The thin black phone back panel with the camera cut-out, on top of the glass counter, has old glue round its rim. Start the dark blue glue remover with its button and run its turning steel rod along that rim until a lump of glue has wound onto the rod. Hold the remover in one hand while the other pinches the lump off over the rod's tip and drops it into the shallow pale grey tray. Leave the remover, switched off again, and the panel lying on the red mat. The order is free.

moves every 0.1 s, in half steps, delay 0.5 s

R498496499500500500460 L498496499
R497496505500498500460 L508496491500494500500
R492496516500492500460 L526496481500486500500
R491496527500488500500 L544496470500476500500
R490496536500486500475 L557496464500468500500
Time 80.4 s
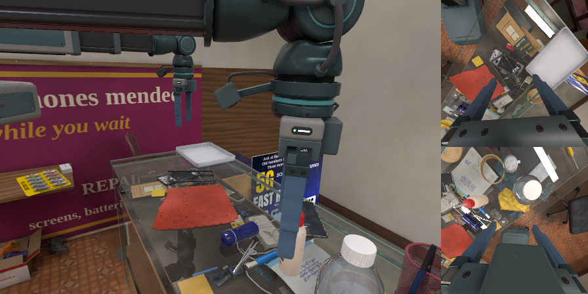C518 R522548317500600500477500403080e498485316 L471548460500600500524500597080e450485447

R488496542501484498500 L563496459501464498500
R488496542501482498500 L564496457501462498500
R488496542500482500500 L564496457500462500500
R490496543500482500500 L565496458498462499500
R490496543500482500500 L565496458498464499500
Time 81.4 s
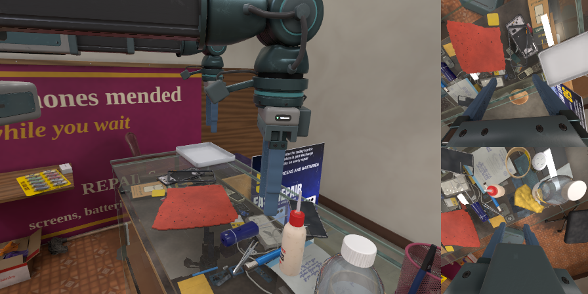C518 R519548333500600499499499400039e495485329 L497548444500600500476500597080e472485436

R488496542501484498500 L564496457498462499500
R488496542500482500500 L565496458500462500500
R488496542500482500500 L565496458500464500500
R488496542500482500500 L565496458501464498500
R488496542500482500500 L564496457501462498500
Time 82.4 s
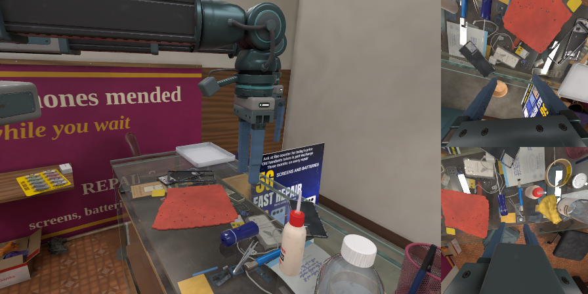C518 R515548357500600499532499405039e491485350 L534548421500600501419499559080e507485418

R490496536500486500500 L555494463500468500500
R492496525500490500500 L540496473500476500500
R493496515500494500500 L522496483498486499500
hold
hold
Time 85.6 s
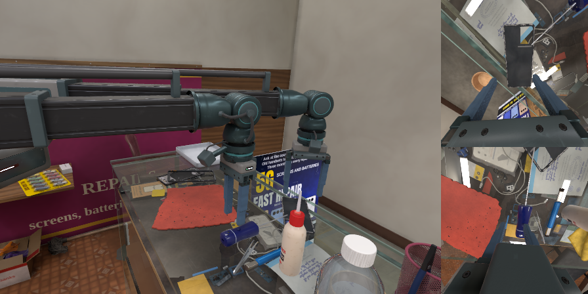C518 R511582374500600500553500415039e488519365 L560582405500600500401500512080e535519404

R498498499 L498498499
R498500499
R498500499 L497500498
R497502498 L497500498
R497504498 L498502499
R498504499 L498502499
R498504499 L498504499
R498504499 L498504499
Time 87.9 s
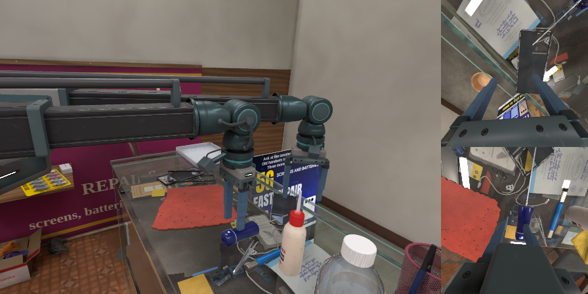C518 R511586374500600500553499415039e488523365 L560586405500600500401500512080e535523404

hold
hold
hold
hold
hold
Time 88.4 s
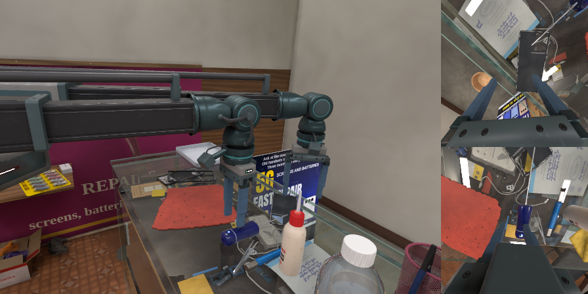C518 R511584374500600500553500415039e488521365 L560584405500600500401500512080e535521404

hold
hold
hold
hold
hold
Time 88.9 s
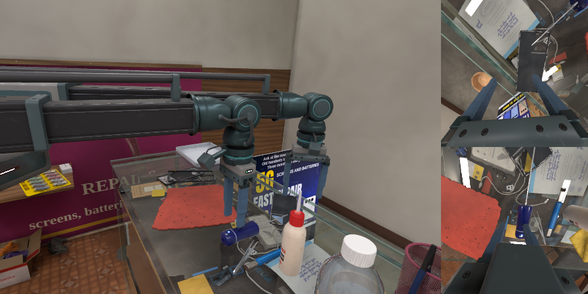C518 R511584374500600500553500415039e488521365 L560584405500600500401500512080e535521404

hold
hold
hold
hold
hold
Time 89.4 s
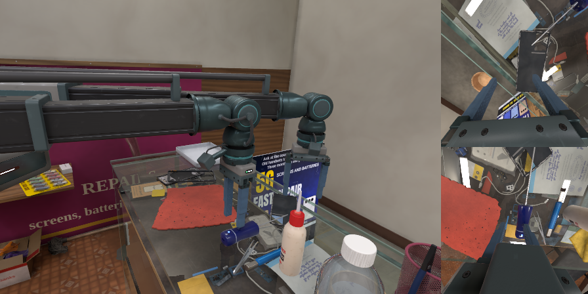C518 R511584374500600500553500415039e488521365 L560584405500600500401500512080e535521404

hold
hold
R499496497501500498500 L495496497500502500500
R502496492506502490500 L476496493500508500500
R508494484513502482500 L453494488500514500500
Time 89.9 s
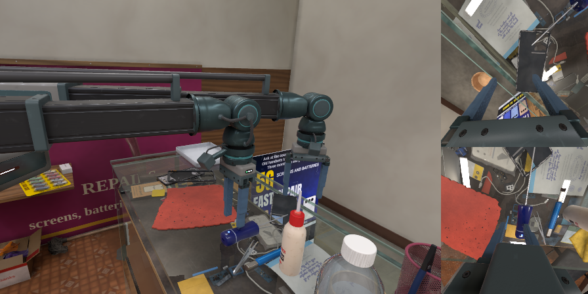C518 R511584374500600500553500415039e488521365 L560584405500600500401500512080e535521404

R508490479515502479500 L443494486501518498500
R507488481514504478500 L447494487501518498500
R505490489508502486500 L467496492500512500500
R501494494503500495500
hold
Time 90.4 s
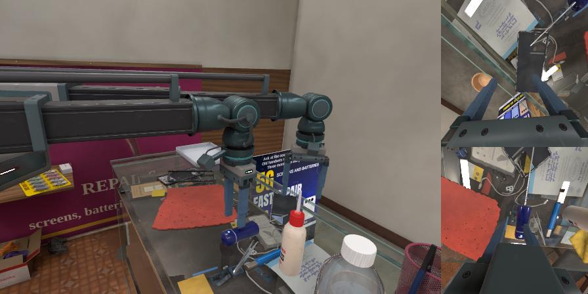C518 R512584374503600501552500415039e487521364 L558584405500600499401500515080e534521403

hold
hold
hold
R496496500
R494496499
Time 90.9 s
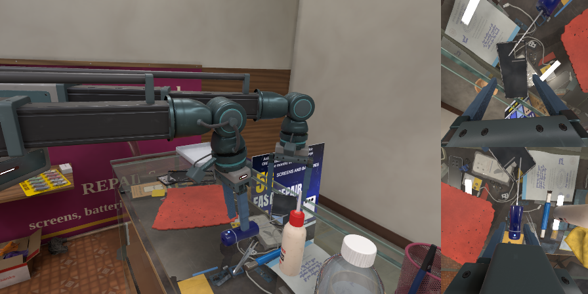C518 R514582370517598511551501414039e480521355 L548584403500600500404500526080e523521401

hold
hold
hold
hold
hold
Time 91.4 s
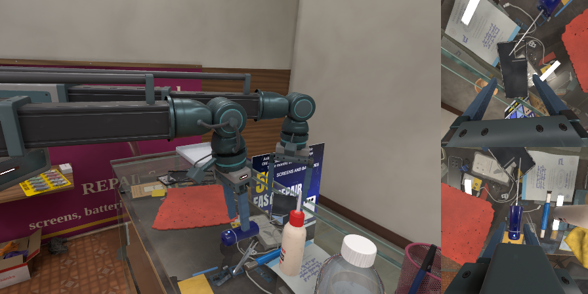C518 R514583370517598511551500414039e480521355 L549584403500600500404500526080e524521401

hold
R498498499 L498498499
R498508499e501514498 L498508499e501514498
R498524499e501528498 L498524499e501528498
R498534499e501536498 L498532499e501536498
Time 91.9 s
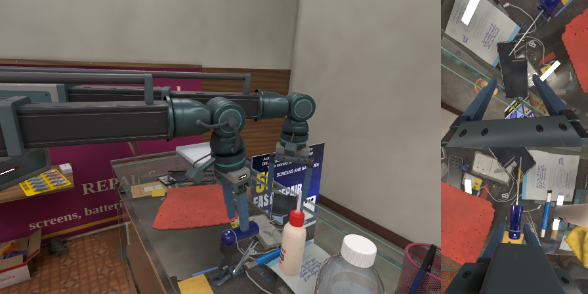C518 R513583370517598511551500414039e479521355 L549584403500600500404500526080e524521401

R497528498e501532498 L497528498e501532498
R497514498e499518497 L497512498e501518498
hold
L498494499
hold
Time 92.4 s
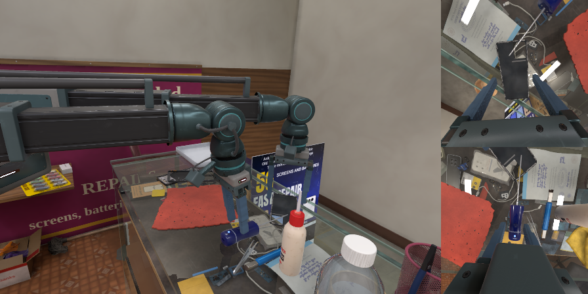C518 R513585370517598511551500414039e479524355 L549587403500600500403500526080e524524401

R498496499
hold
hold
hold
hold
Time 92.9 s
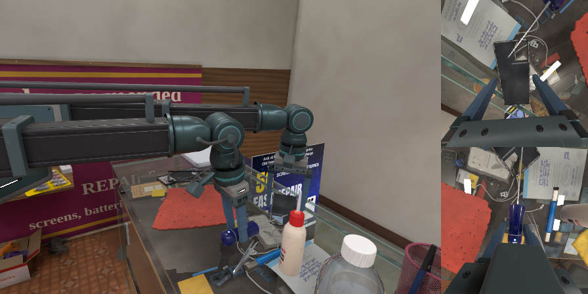C518 R513590370517598511551500414039e479528355 L549591403500600500404500526080e524528401

hold
R498498499 L498498499
R498502499 L498502499
R498504499 L498504499
R497504498 L498502499
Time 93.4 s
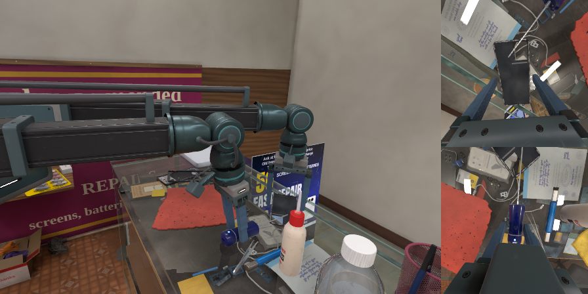C518 R513590370517598510551500414039e479528355 L549591403500600500404500526080e524528401

R497502498 L497502498
R498502499 L497500498
R498500499 L498500499
R498496499 L498496499
hold
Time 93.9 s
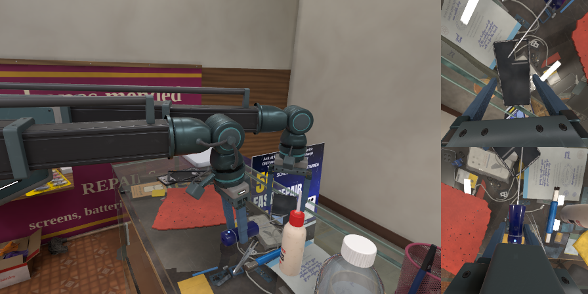C518 R514591370517598511551500414039e479529355 L549592403500600500404500526080e524529401

hold
hold
hold
hold
hold
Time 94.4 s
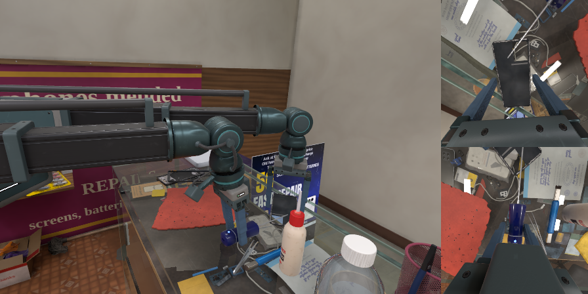C518 R513592370517598511551500414039e479530355 L548593403500600500404500526080e524530401

hold
R498496499500500500493 L498496499500500500493
hold
hold
hold
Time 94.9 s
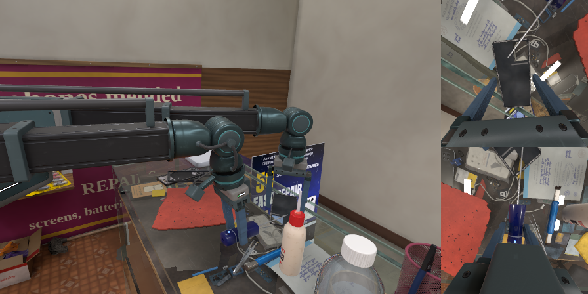C518 R513592370517598511551500414039e479530355 L548593403500600500404500526080e524530401

R497496498500500500493
L498496499500500500496
R498496499500500500493
L498496499500500500495
R498496499500500500493
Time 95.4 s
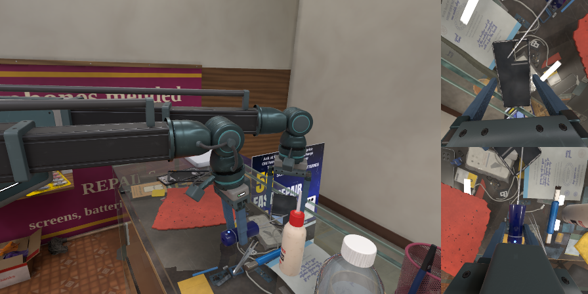C518 R513592370517598510551500414032e479530355 L548593403500600500404500526080e524530401

hold
hold
R498494499 L498494499
R498484499e500486500 L498482499e500486500
R498468499e500472500 L497466498e500472500
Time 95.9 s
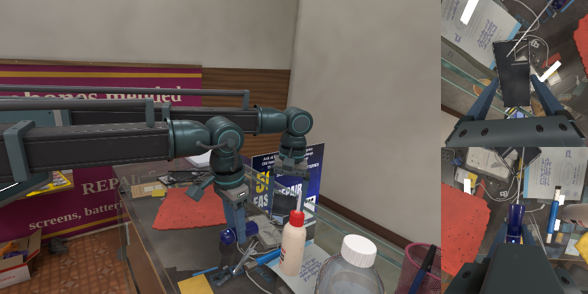C518 R513592370517598510551500414030e479530355 L549593403500600500404500526072e524530401

R497458498e500462500 L497456498e500462500
R497460498e498466499 L497460498e500466500
R498474499e500478500 L498474499e501478498
hold
hold
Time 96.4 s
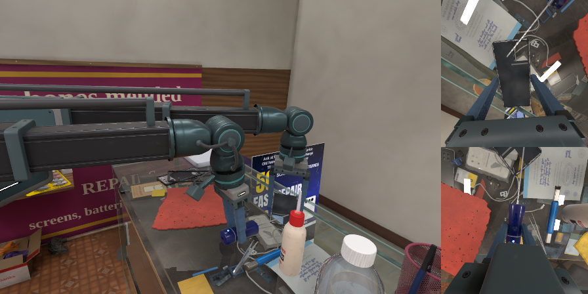C518 R513591370517598510551500414030e479529355 L549592403500600500404500526072e524529401

hold
hold
hold
R488496497501494498500 L484496500500510500500
R478494494504486498500 L467496501500520500500
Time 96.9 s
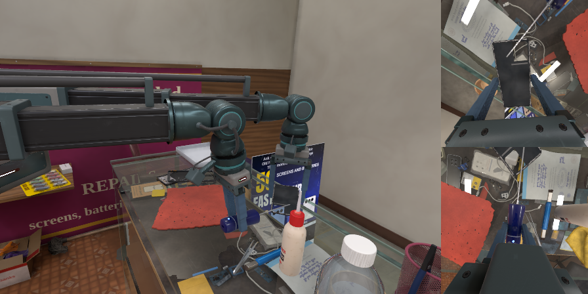C518 R513584370517598510551500414030e479522355 L549585403500600500404500526072e524522401

R467494489504482498500 L452494501500528500500
R460494489504478498500 L445496502500534500500
R457494490505476496500 L441496504500536500500
R457492490505474496500 L441496504500536500500
R458492488504476498500 L442494502500536500500
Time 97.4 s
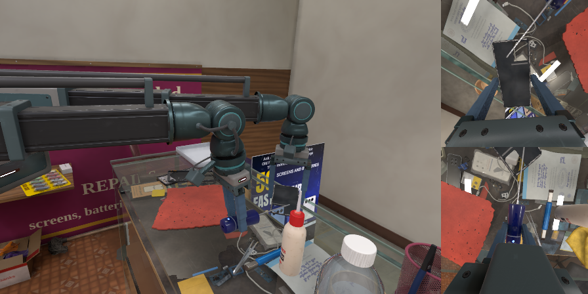C518 R513584370517598511553500415030e479522355 L548585403500600500404500529072e523522401

R458494488504476498500 L442496502500536500500
R455494489504476498500 L441496504500538500500
R453494488504476498500 L441496504500538500500
R453492488504476498500 L441496504500536500500
R453492488507474497500 L441496504500536500500
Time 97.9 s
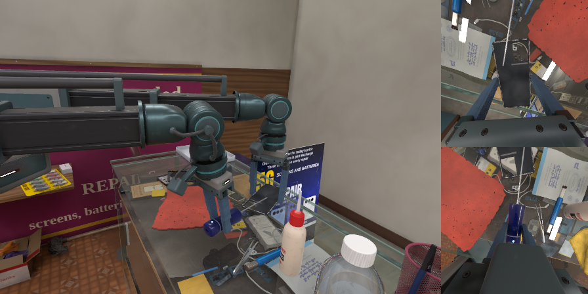C518 R503583368517597518569502428030e469522349 L534585404500600500418500557072e509522402

R452492487505474496500 L441496504500536500500
R450494486504476498500 L442496502500536500500
R450494486504476498500 L442496502500536500500
R450494486504476498500 L441496504502538501500
R448494485504476498500 L441496504502538501500
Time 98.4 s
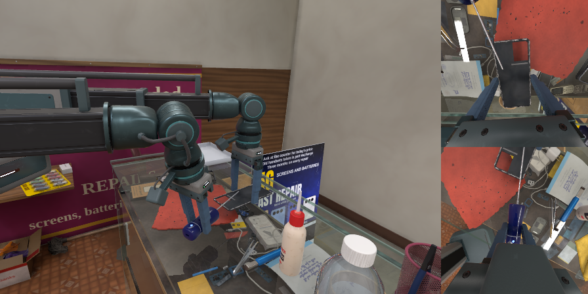C518 R491583365514596525584502445030e459522342 L518585405500600499442500582072e494522403

R448492485505476499500 L441496504500536500500
R448492485504476498500 L441496504500536500500
R448494485504476498500 L444496503500536500500
R459494487504480498500 L456498503500528500500
R471496489504486498500 L468498502500518500500
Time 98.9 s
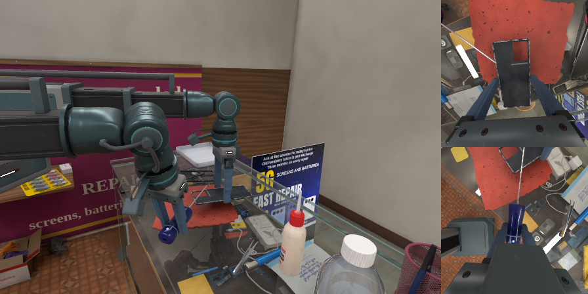C518 R478582361510594532594502466030e448522335 L503585407500600500474500596072e478522404

R484496495 L484498500500510500500
hold
hold
R498498499
hold
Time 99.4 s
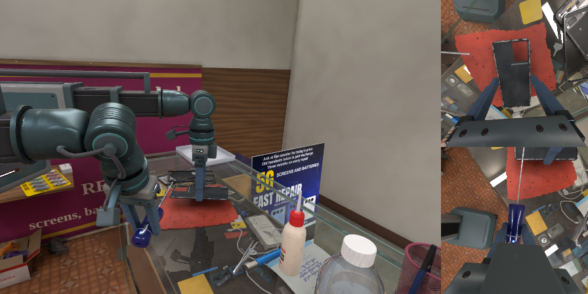C518 R466581358504593537599500488030e439522329 L489585408500600500505500600072e464522404

L496496500
hold
hold
hold
R498500499 L497500498
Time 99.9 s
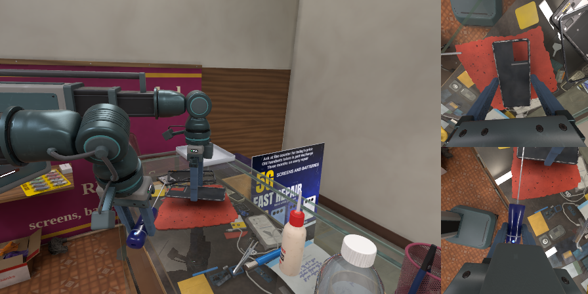C518 R464581357504593538600500490030e438522328 L487585408499600500510500600072e463522404

R498510499e500514500 L497510498e500514500
R498524499e500526500 L498524499e500526500
R498528499e500532500 L498528499e502532501
R498520499e500524500 L498520499e500524500
hold
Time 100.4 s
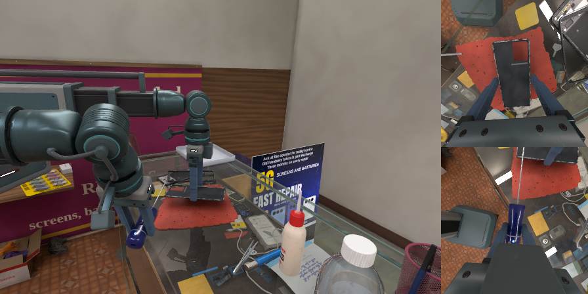C518 R464581357504593537600500490030e438522328 L487585408499600500510500600072e462522404

hold
hold
hold
hold
L498498499
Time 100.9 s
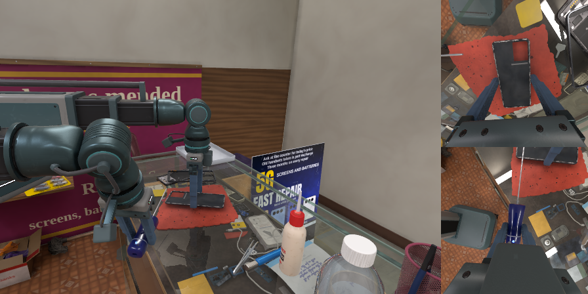C518 R464586357504593538600500490030e438528328 L487591408499600500510500600072e462528404

R498500499 L498500499
R498502499 L498502499
R498504499 L498504499
R497504501 L498504499
R497504501 L498504499
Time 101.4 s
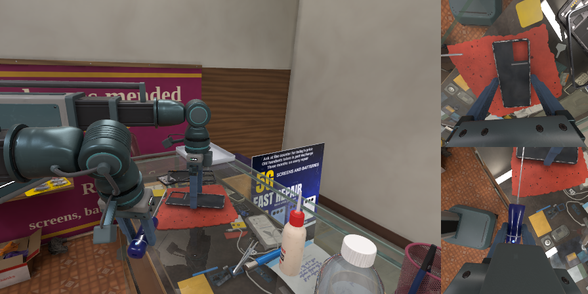C518 R464586357504593537600500490030e438528328 L487591408499600500510500600072e462528404

hold
R498496499 L498496499
hold
hold
hold
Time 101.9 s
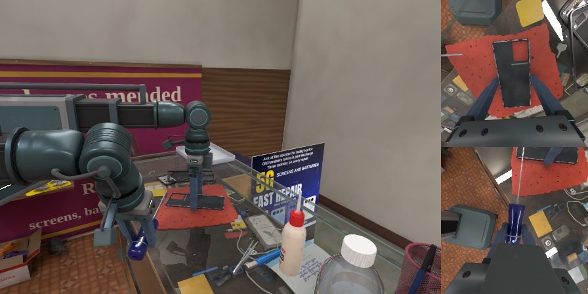C518 R464587357504593537600500490030e438529328 L487592408499600500510500600072e462529404

hold
L498498499500500500510
hold
hold
hold
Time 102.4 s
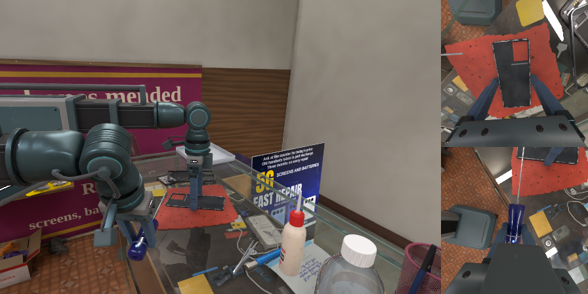C518 R464588357504593537600500490030e438529328 L487592408500600500510500600072e462529404

hold
hold
L497496501
R498488499e500492500 L497488501e500492500
R498474499e500476500 L498474499e500476500
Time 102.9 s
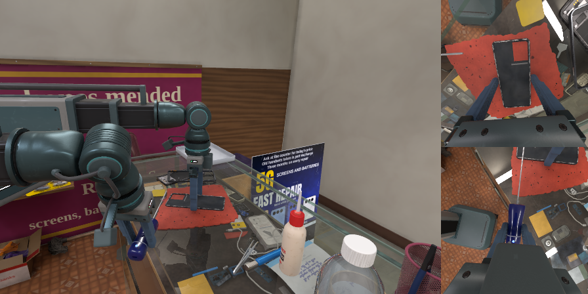C518 R464588357504593537600500490030e438529328 L487592408499600500510500600080e463529404

R498464499e500468500 L498464499e498468499
R498468499e500472500 L498468499e498472499
hold
hold
hold
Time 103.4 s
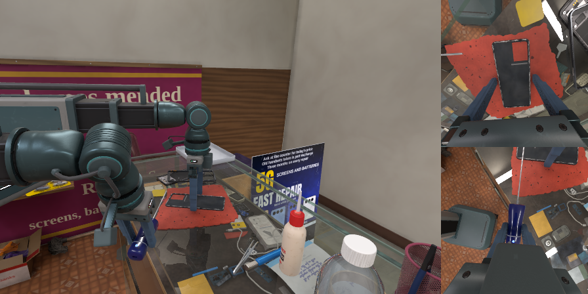C518 R464587357504593537600500490030e438529328 L487592408499600500510500600080e463529404

hold
hold
hold
hold
hold
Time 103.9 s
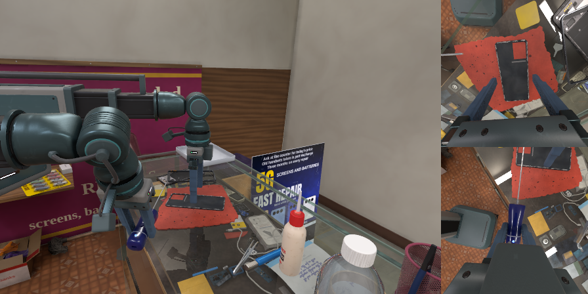C518 R464582357504593537600500490030e438523328 L487586408499600500510500600080e463523404

hold
hold
hold
hold
hold
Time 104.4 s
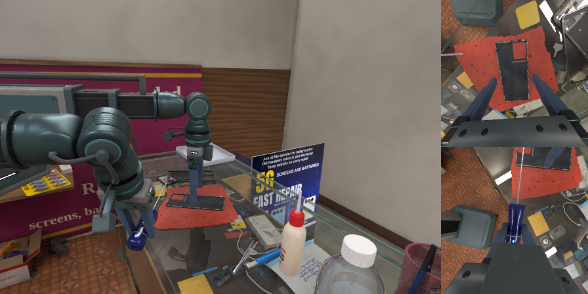C518 R464582357504593538600500490030e438524328 L487586408499600500510500600080e463524404

hold
hold
hold
R497502505493500500500
R497508512486500501500
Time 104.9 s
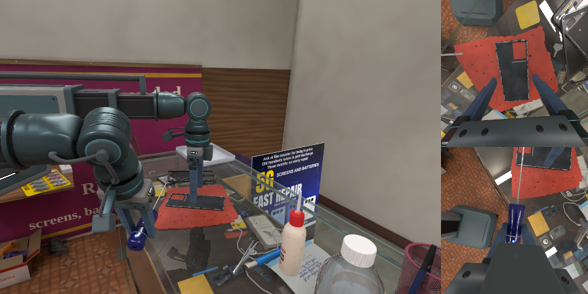C518 R464582357504593538600500490030e438524328 L487586408499600500510500600080e463524404

R496512518477500503500
R497512520473500502500
R497510520470500503500
R496508518470502503500
R498502515476502502500
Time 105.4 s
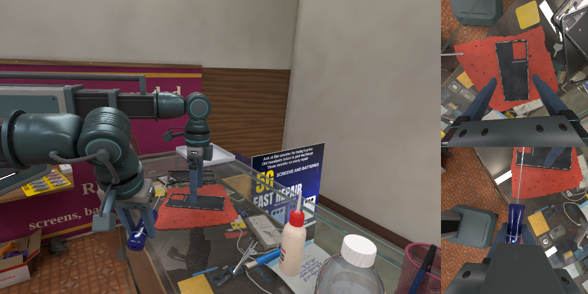C518 R464582358503593536600500490030e438524329 L487586408499600500510500600080e463524404

R498498511486500501500
R498498503493500500500 L497496498
hold
hold
L498496499
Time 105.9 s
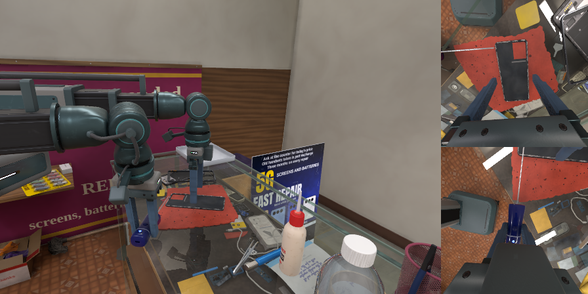C518 R464586363501599512599500490030e440524346 L487586408499600500510500600080e463524404

hold
hold
R495496497496500500500
R493496493493500500500
R493496493490500501500
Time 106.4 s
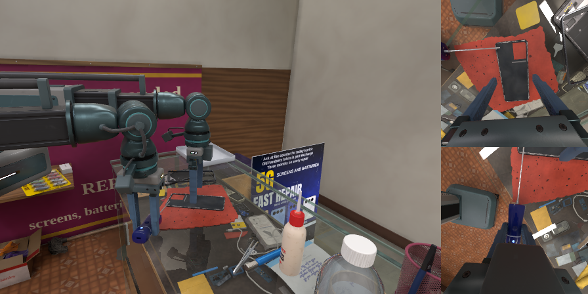C518 R464586365501600504599500489030e441524352 L487586408499600500510500600080e462524404

R493498493490500501500
R496498495
R500498496
R504498498
R504498498
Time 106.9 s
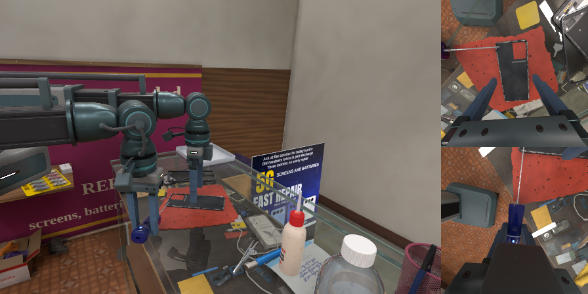C518 R463586364501600502599500489030e440523353 L487586408499600500510500600080e463523404

R504498498
hold
R502498497
R504498498
R504498498
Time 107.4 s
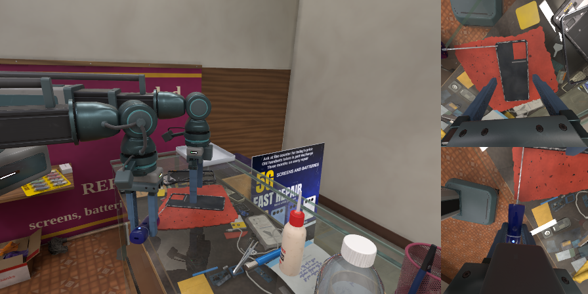C518 R463586363500600498599500490030e441523354 L487586408499600500510500600080e463523404

R503498499
R501498498
R501498498
R501498498
hold
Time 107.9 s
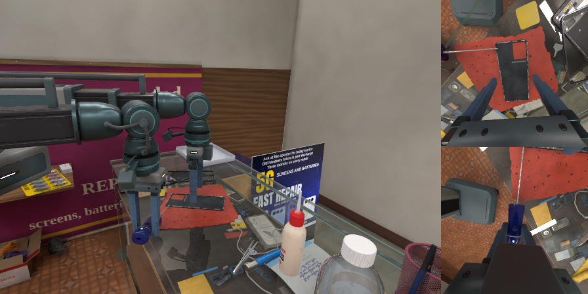C518 R464586363500600498599500490029e442523354 L487586408499600500510500600080e463523404

hold
hold
hold
hold
R502498497 L499498502500510500493
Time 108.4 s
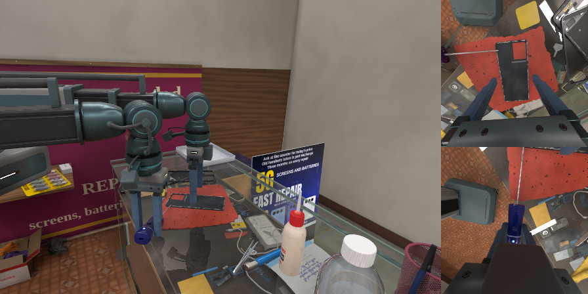C518 R465586363500600498599500490029e443523354 L487586408499600500510500600080e463523404

R505498496 L500498507498520499500
R504496498 L503496511499528497500
R503496499497500501500 L504496512499534497493
R503496499 L502496513497538498500
R504498498 L502498513497538498493
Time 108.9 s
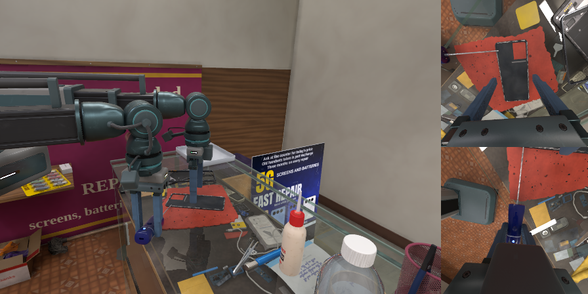C518 R465586363500600498599500489029e443523354 L487586408499600500510500600080e463523404

R502498497 L502498513499538497500
R502498497 L502498513499538497493
L502496513498536499500
R503498499 L501496510497536498493
R504498498 L501496510498538496500
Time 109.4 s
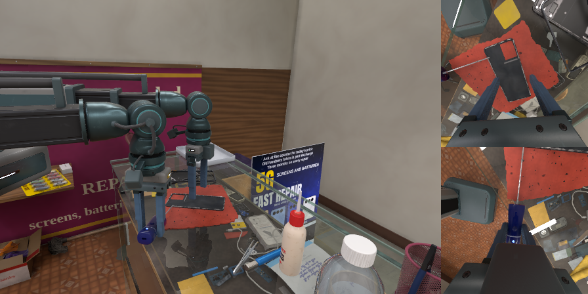C518 R467586363500600497599500490029e445523354 L488586411501600498536502593066e463523407

R504498498 L500496512499538497493
R502498497 L499496513498538499500
R501498498 L499496513498538499493
R503498499 L498496511499538497500
R504498498 L498496511498538496500
